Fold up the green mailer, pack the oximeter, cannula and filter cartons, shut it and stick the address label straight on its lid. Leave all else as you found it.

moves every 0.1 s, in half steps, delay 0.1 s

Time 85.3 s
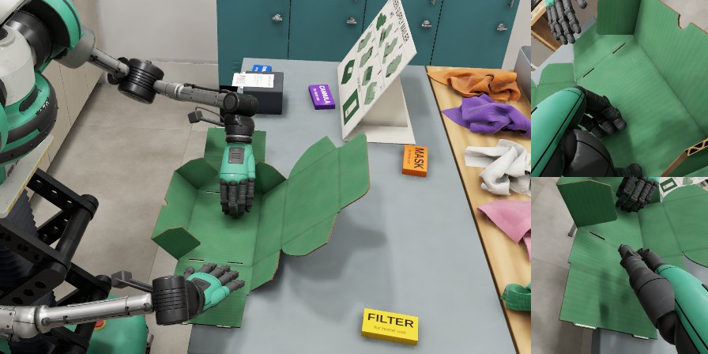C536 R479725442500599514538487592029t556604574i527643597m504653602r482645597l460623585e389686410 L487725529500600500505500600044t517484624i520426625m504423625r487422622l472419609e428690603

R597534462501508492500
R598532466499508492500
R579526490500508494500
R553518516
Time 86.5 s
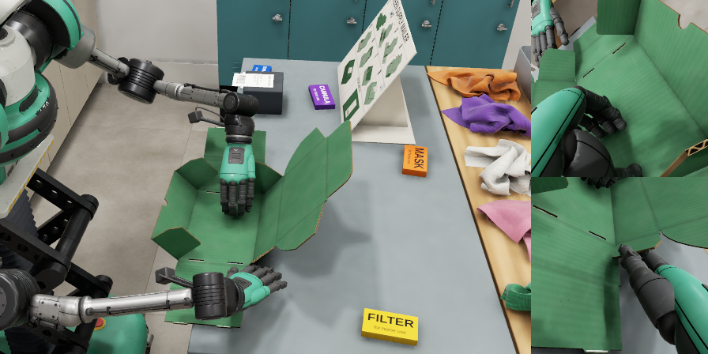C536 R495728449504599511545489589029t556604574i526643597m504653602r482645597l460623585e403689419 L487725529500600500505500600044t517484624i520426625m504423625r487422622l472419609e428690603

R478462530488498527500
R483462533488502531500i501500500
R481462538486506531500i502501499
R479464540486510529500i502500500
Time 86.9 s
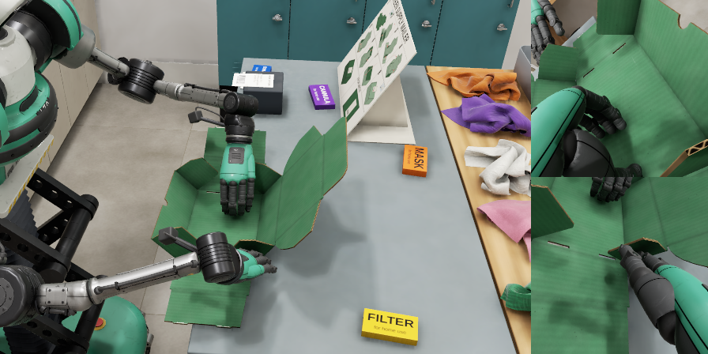C536 R489720455485599502546506589029t556604574i525642599m504653602r482645597l460623585e406685418 L487725529500600500505500600044t517484624i520426625m504423625r487422622l472419609e428690603

R477466544486514529500i503502498
R478468548486516529500i501501499
R482474550486518527500m503502498
R490480549488518525500i499501499m503502497
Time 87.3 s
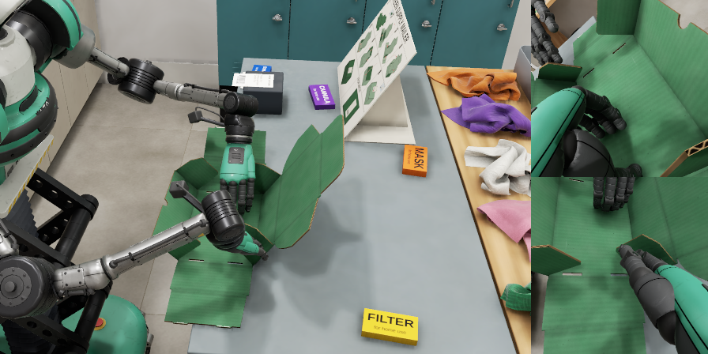C536 R483712464464593494552525581029t556604574i528644597m503652604r482645597l460623585e412683421 L487725529500600500505500600044t517484624i520426625m504423625r487422622l472419609e428690603

R500488546486522523500i499501498
R510492547484524521500m502502497
R514500549483526515500
R516506547485524511500i500501498m501501499
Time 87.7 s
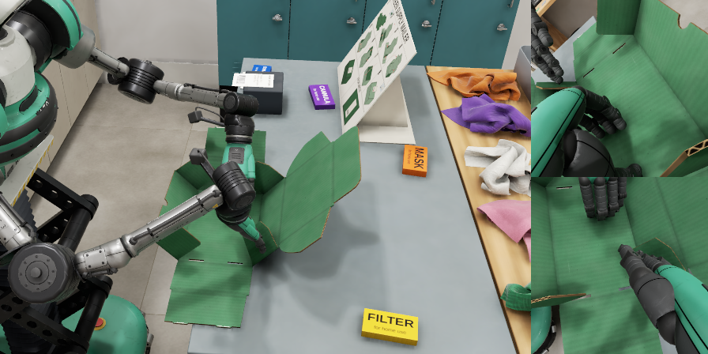C536 R482709474448585492559543568029t556604574i526643598m505653602r482645597l460623585e420681427 L487725529500600500505500600044t517484624i520426625m504423625r487422622l472419609e428690603

R512508529488516507500i500501498
Rm499500500
hold
Rm498500501
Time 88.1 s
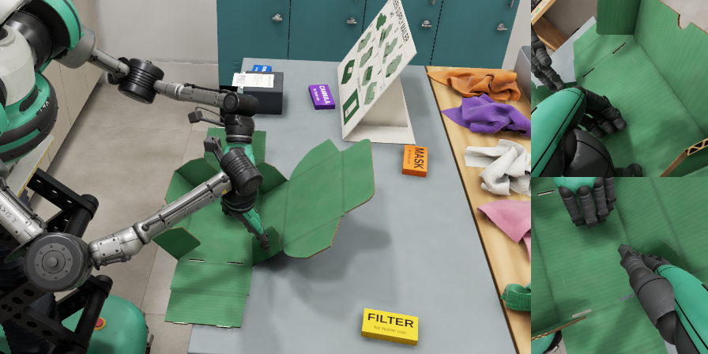C536 R483710479444583491564549559029t556604574i526641600m506654601r482645597l460623585e424681432 L487725529500600500505500600044t517484624i520426625m504423625r487422622l472419609e428690603

R502502500m498500501
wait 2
Rm499499501
hold
R502502498m499499501
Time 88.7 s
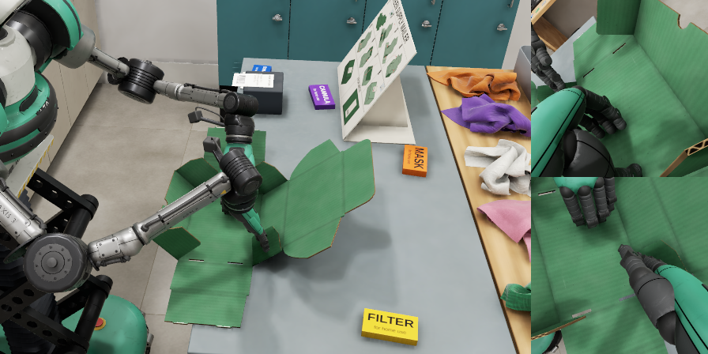C536 R483710479445583491564549559028t556604574i526641600m505653602r482645597l460623585e424681432 L487725529500600500505500600044t517484624i520426625m504423625r487422622l472419609e428690603

R496496480508492495500m499500499
R491490457515484487500m499501498
R490494443517480481500
R492500442514480475500
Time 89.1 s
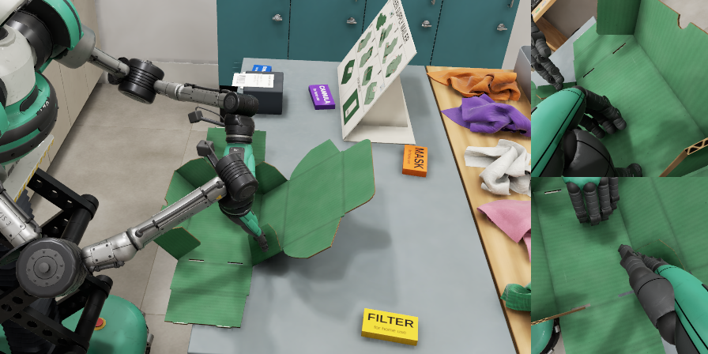C536 R482709475449586493562543566028t556604574i526641600m504652603r482645597l460623585e420682428 L487725529500600500505500600044t517484624i520426625m504423625r487422622l472419609e428690603

R496506446512480473500
R500508450512482475500
R505506461517488483500m501500500
R508500477523492492500
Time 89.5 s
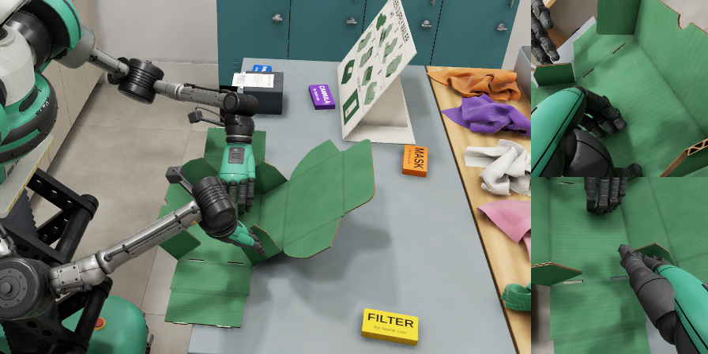C536 R481710463467594495558524578028t556604574i526641600m504653601r482645597l460623585e410683419 L487725529500600500505500600044t517484624i520426625m504423625r487422622l472419609e428690603

R512496495528496502500
R515494507531500510500
R517494513533500511500
R517492513535500511500
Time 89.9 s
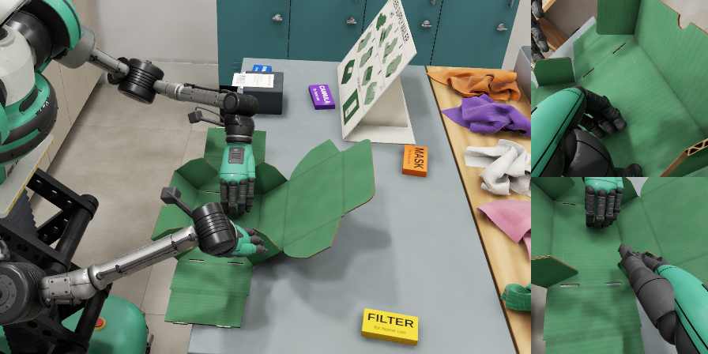C536 R483709462468594513556507582028t556604574i526641600m504653602r482645597l460623585e409684419 L487725529500600500505500600044t517484624i520426625m504423625r487422622l472419609e428690603

R517492513535500513500m500500501
R517492513533502513500m500500501
R515494513533502513500m500500501
R515494513535500511500
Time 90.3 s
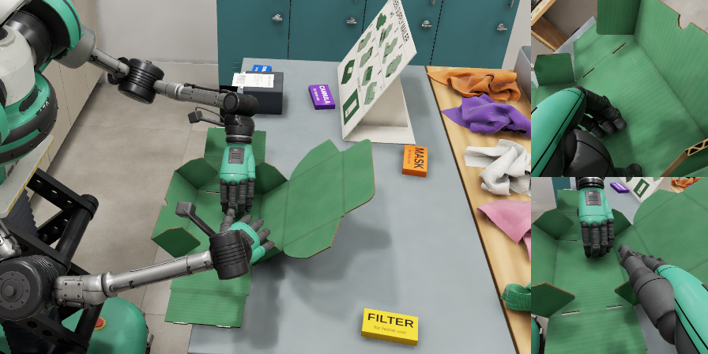C536 R486706466461585536556491582029t556604574i526641600m505654602r482645597l460623585e413686424 L487725529500600500505500600044t517484624i520426625m504423625r487422622l472419609e428690603

R517494513535500511500m500501499
R517494515533500513500m500500499
R516498523531502516500
R517500533527502518500
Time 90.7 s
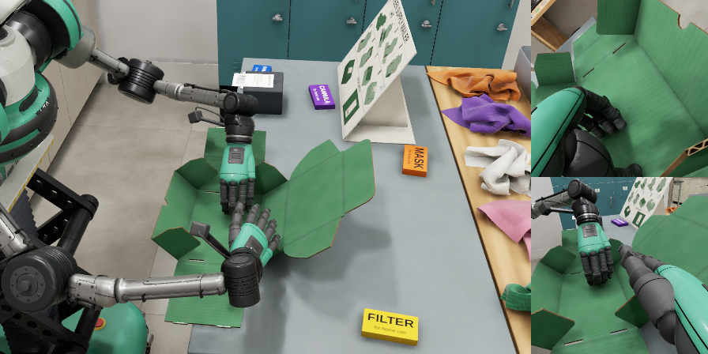C536 R489704469454569556558476578029t556604574i526641600m505654602r482645597l460623585e417686430 L487725529500600500505500600044t517484624i520426625m504423625r487422622l472419609e428690603

R518504551522504522500
R519510567514504525500
R513514563510502523500m500500501
R506514548505500518500
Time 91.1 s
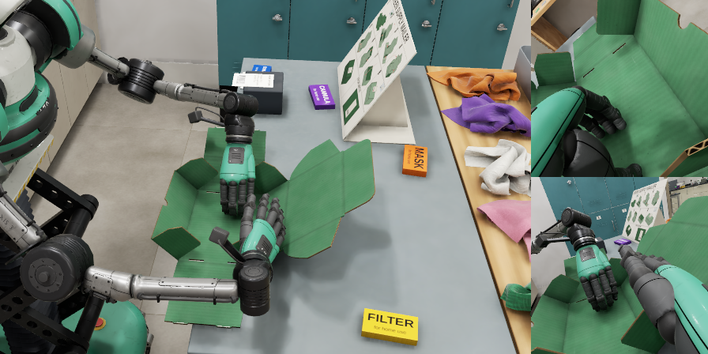C536 R491704480446551567564473572029t556604574i526641600m505654601r482645597l460623585e422687437 L487725529500600500505500600044t517484624i520426625m504423625r487422622l472419609e428690603

R496516526503496510500
R487520509500492506500m500500499
R482520501500492502500m500501498
R482518497500492498500m500501499
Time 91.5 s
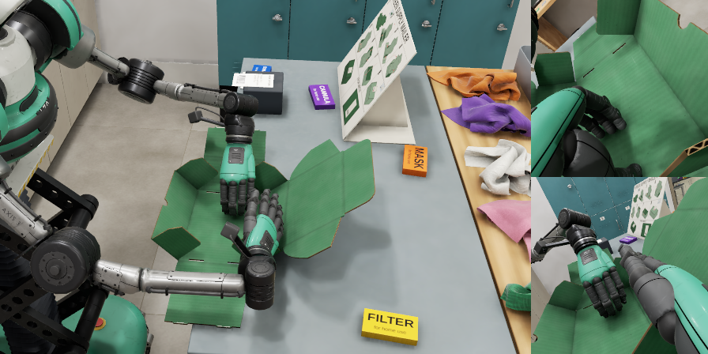C536 R490707487440544567564477573029t556604574i526641600m505654602r482645597l460623585e423688441 L487725529500600500505500600044t517484624i520426625m504423625r487422622l472419609e428690603

R482516495497492488500m500500501e489508487
R482516495494490480500e483510483
R480520496494490476500e479514484
R480520498494492474500e477516486
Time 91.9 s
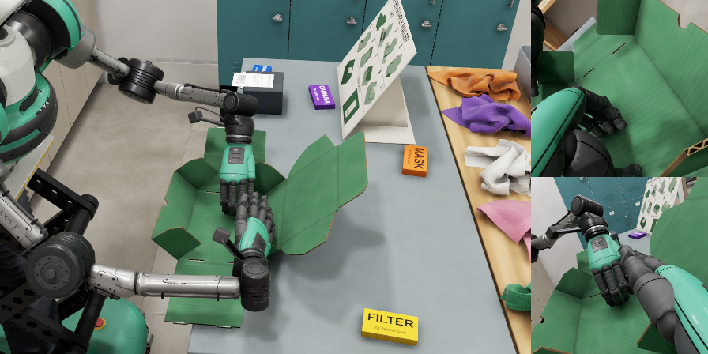C536 R486710486440550562557473577029t556604574i526641600m505654602r482645597l460623585e421690439 L487725529500600500505500600044t517484624i520426625m504423625r487422622l472419609e428690603

R480522496494492472500
R480524496494492472500
R482524497496494472500l500499501
R484526499496496472500
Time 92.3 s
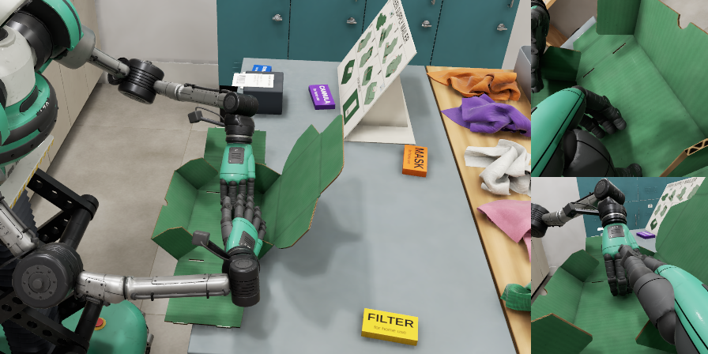C536 R482714485449565556546465582029t556604574i526641600m505654602r482645597l460623585e415693436 L487725529500600500505500600044t517484624i520426625m504423625r487422622l472419609e428690603

R484526501496498474500
R482524501496500476500
R480522500497500484500
R478520502497500492500l499499501
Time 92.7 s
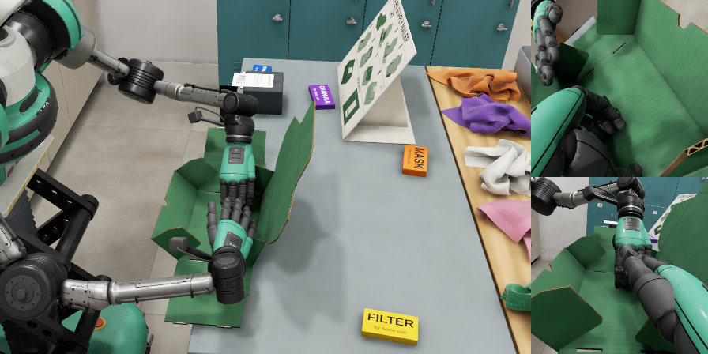C536 R479718485463576553536459584029t556604574i526641600m505654602r482645597l461623585e408697434 L487725529500600500505500600044t517484624i520426625m504423625r487422622l472419609e428690603

R478518502
R480518502
R486520499l499499502
R494524498
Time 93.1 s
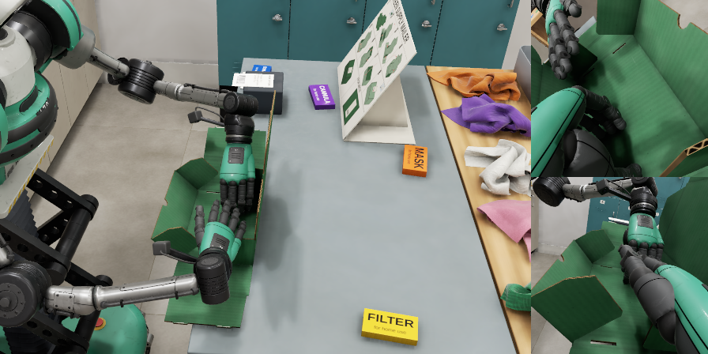C536 R474721485467579552534458584029t556604574i526641600m505654602r482645597l460623585e402699432 L487725529501600500505500600044t517484624i520426625m504423625r487422622l472419609e428690603

R500522500500500506500l499499501
R502520500l499497503 L500522500
Rl499496505
Rl498499500
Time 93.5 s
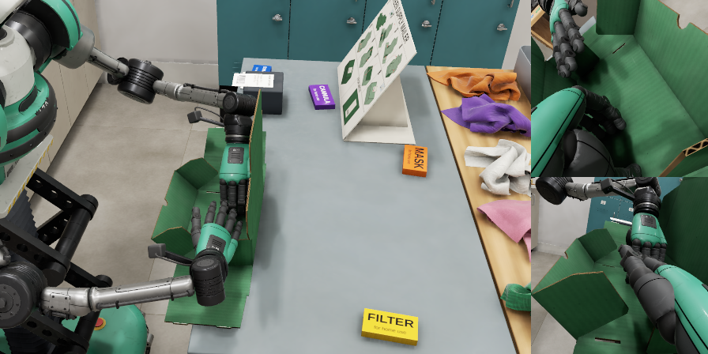C536 R473722485470579552533457584029t556604574i526641600m505654602r482645597l461623586e401699432 L487725529501600500505500600044t516484624i520426625m504423625r487422622l472419609e428690603

hold
R500520500l497500499
R502520500l497500500
R502522500l497499501
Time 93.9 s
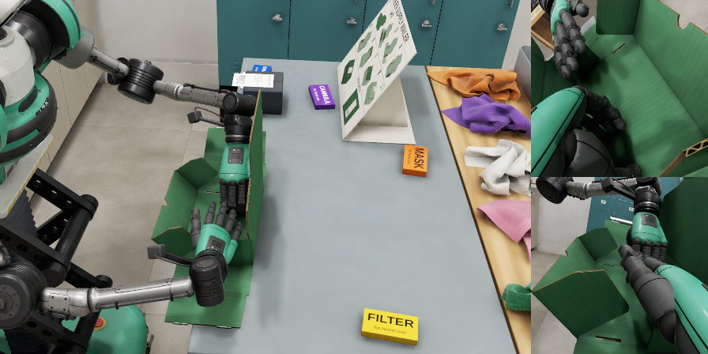C536 R473722485470580552533457584029t556604574i526641600m505654602r482645597l461623585e401700432 L487725529501600500505500600044t516484624i520426625m504423625r487422622l472419609e428690603

hold
R502524500
R502524500
Rl497497503
hold
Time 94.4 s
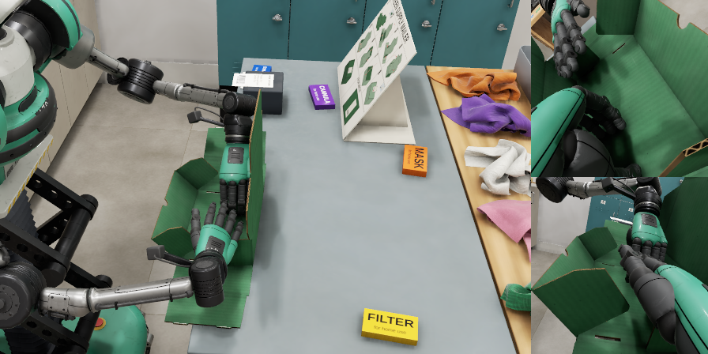C536 R473723485471580552532457584029t556604574i526641600m505654602r482645597l460624583e401700432 L487725529501600500505500600044t516484624i520426625m504423625r487422622l472419609e428690603

hold
Rl497497503 L504468500500500502500
R502524500l498497504 L500434500
L490410495t500501501i501498500
L469418492
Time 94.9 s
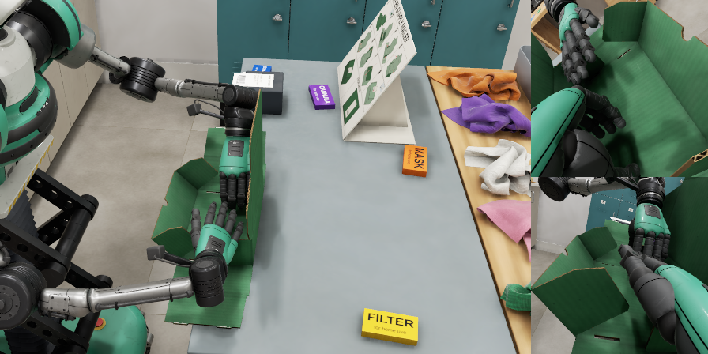C536 R473723485471580552532456584029t556604574i526642600m505654602r482645597l460623584e401700432 L487718529500600500504500600045t515483624i520424625m504422626r487422622l472419609e429689604

R498526498 L463438491t500501500
Rl497496504 L479474494
hold
Rl497496503
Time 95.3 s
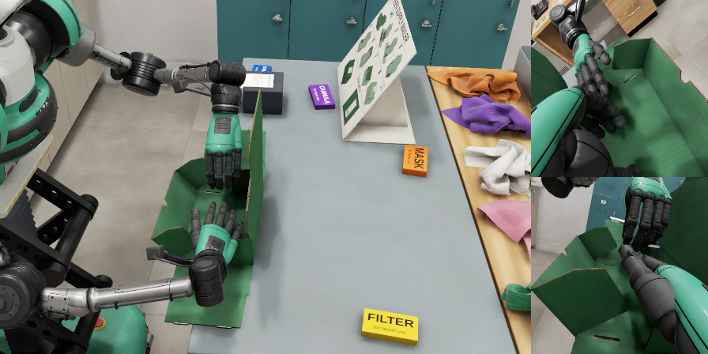C536 R473723485472580552532456584029t556604574i526642599m505654602r482645597l460623585e401700432 L480706528501600500504500600046t515484624i521422625m504422626r487422622l472419609e430686606

Rl497498502 L494498496
L465482489
L433474483
Rl497498502 L410484483
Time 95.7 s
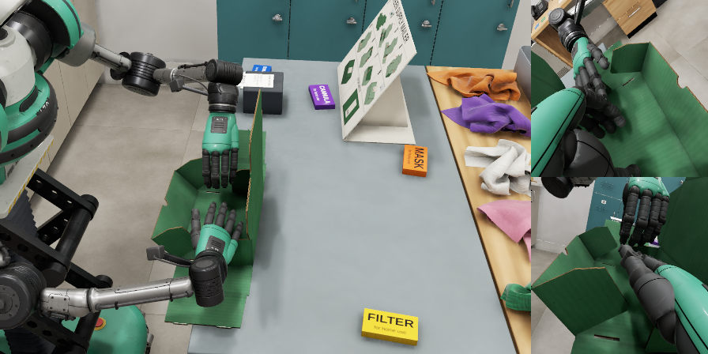C536 R473723485472580552531456584029t556604574i526642599m505654602r482645597l460623585e401700432 L477704527500600500504500600047t515484624i521422625m504422626r487422622l472419609e429687607

Rl497498501 L398496484
L396500484
Rl497497503 L398502484
R500524500l497496503 L403504485
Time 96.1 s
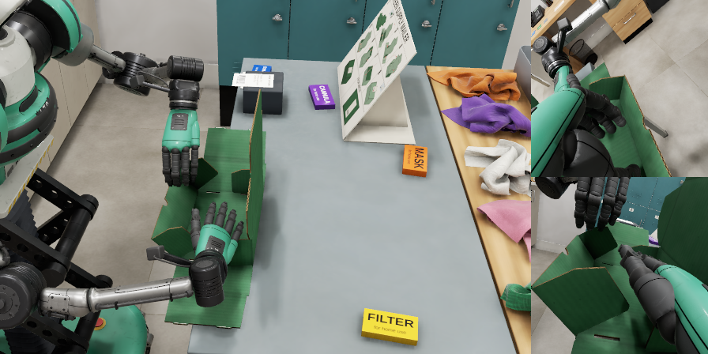C536 R473723485472580552532456584029t556604574i526642599m505654602r482645597l460624584e401700432 L456701523501600500504500600047t515484624i521422625m504422626r487422622l472419609e422690612

L412508483
Rl497496504 L432522477
Rl497499501 L455540467
L479558458
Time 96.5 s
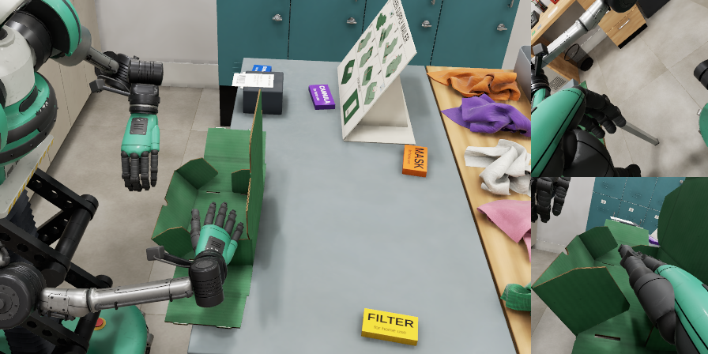C536 R473723485472580552532456584029t556604574i526642599m505654602r482645597l460622584e400700432 L437704520501600500504500600047t515484624i521422625m504422626r487422622l472419609e417693614

Rl497498503 L496570454500500502500
Ri501502497l497498503 L502572454
R500526500l498497504 L507562457
Rl498494506 L517540465
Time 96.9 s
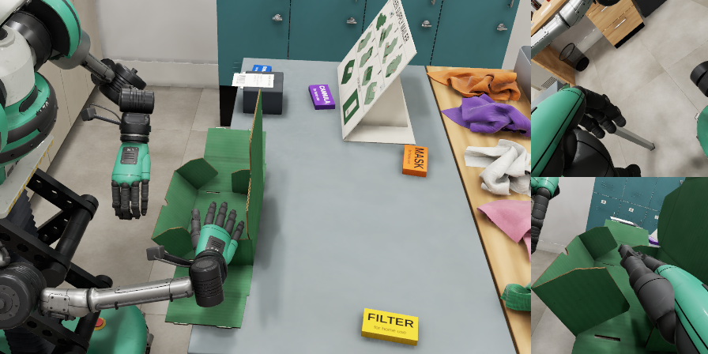C536 R473723485472580552532456584029t556604574i526642599m505654602r482645597l459624583e401700432 L433717511500600500505500600047t515484624i521422625m504422626r487422622l472419609e414698609

R500526498 L526516474
Rl498495506 L531498486
Rl498496505 L534488493
Rl498496504 L534484495
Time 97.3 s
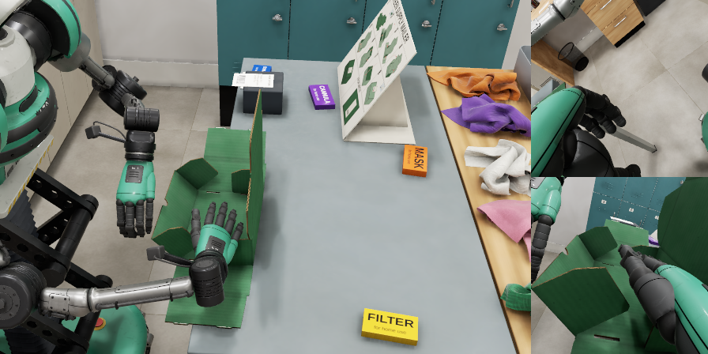C536 R473723485472581552531456584029t556604574i527641600m505654602r482645597l460622586e401700432 L437722505500600500505500600047t515484624i521422625m504422626r487422622l472419609e415699604

Rl498497502 L534484495
R498526498l498498502 L536488495
L538490495
L540494497
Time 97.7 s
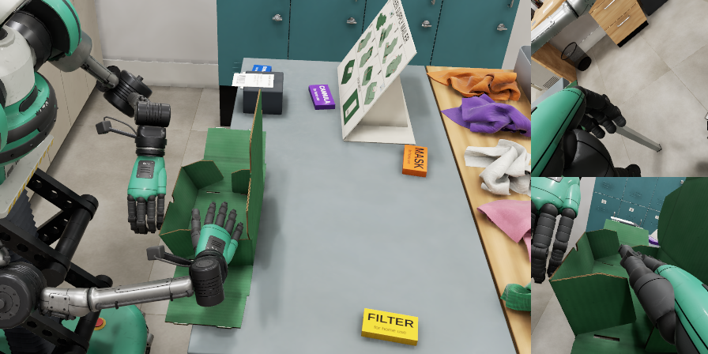C536 R473723485472581552531456584029t556604574i527641600m505654602r482645597l460622586e401700432 L443718504500600500505500600047t515484624i521422625m504422626r487422622l473420609e419698601

Rl498497503 L536498497
hold
Rl498498502 L510502497
Rl498497502 Ll499501500
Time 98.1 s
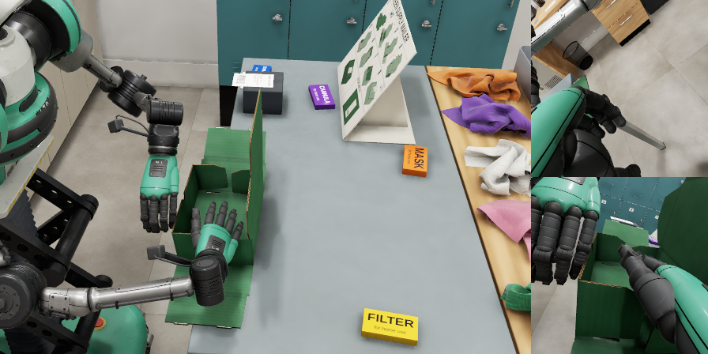C536 R474723485472581552531456584029t556604574i527641600m505654602r482645597l460622586e401700432 L449717504500600500505500600047t515484624i521422625m504422626r487422622l473419609e422697600

hold
R500526500501500516500 Ll498500499
R500530500498500506500
R502530500498502498500
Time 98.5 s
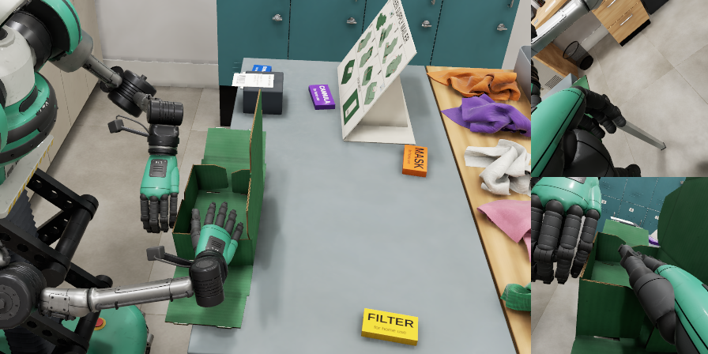C536 R474723485473581552531456584029t556604574i527641600m505654602r482645597l460622586e401700432 L449717504500600500505500600047t515484624i521422625m504422626r487422622l473421609e422697599

R502530502498502494500l498498502
R502528502497500492500 Ll499500500
R502526502497500492500
R502526502497500490500 Ll499501501
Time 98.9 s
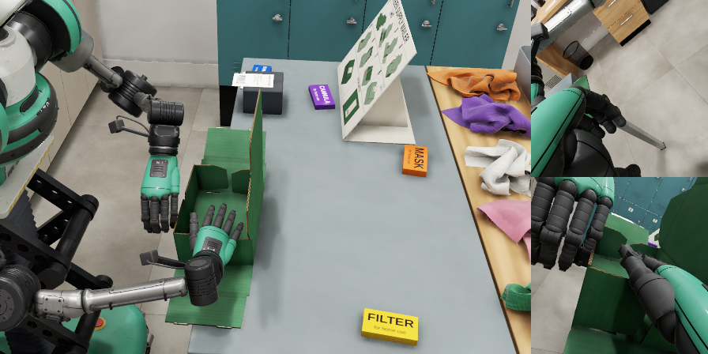C536 R475726485485585550525454585029t556604574i527641600m505654602r482645597l459621586e398701432 L449717504500600500505500600047t515484624i521422625m504422626r487422622l472420608e422697600

R500526502495500488500l500499502
R498526502495500490500t499500500 Ll499500501
R498522500498500496500t499500501 Ll499499500
R496522500t499500502l501499501 Ll500499500
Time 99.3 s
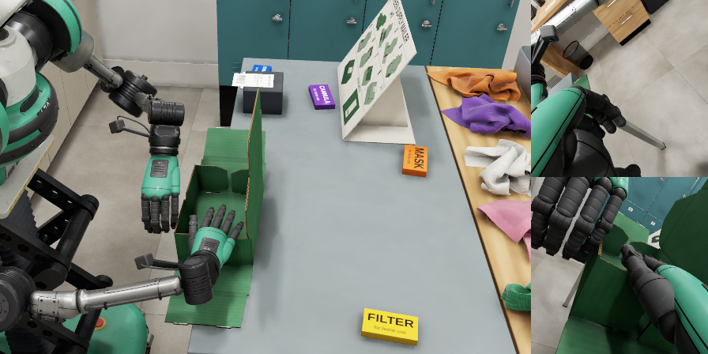C536 R476727485495587548521454586027t553605573i527641600m505654602r482645597l459622586e395702431 L450717504500600500505500600047t515484624i521422625m504422626r487422622l472421609e422697599

Ll501499500
Rt503498503l501500500
hold
R494524502t505496503l501500501
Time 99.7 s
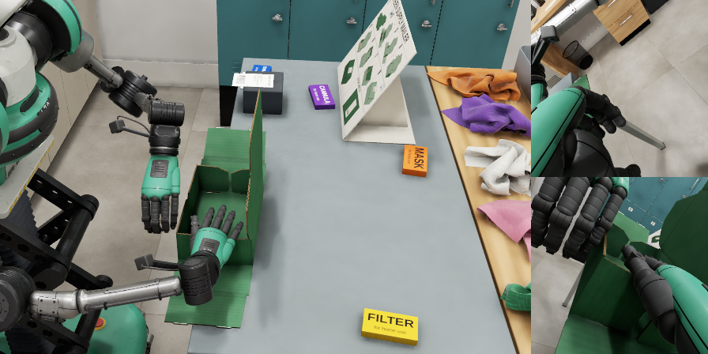C536 R476727485495587548521454586027t553605574i527641600m505654602r482645597l460622586e395702431 L450717504500600500505500600047t515484624i521422625m504422626r487422622l473419609e422697599

Rt506496502l501500501
R494524500t504497502 L496494500498498500500t500505500i500496500m500495500r500496500l500496500
Rt505497502l501498502 L480476502494494500500t500507500i500493500m500493500r500493500
Rt503498502l500496504 L476458502486490499500l500496500
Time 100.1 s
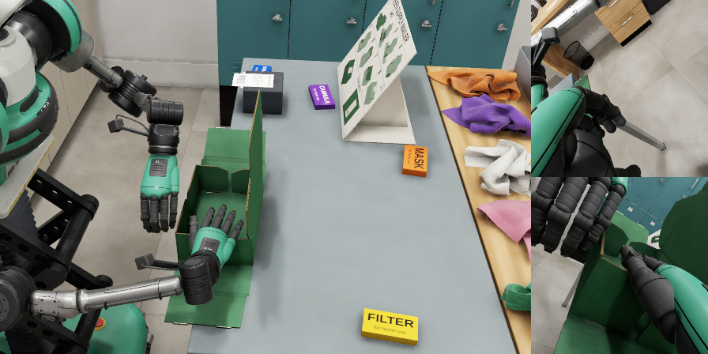C536 R477727486495587548521454586028t554605574i527641600m505654602r482645597l461623585e395702432 L449716504500600499503501600051t515486624i521420625m504420626r487420622l473417609e422697600

Rl500497503 L494446500478484498500l500497500
Rt504497502l499500500 L518440501472480498500e475510516
Rl499501498 L528440500470478498500
Rl499501498 L530444500470478498500
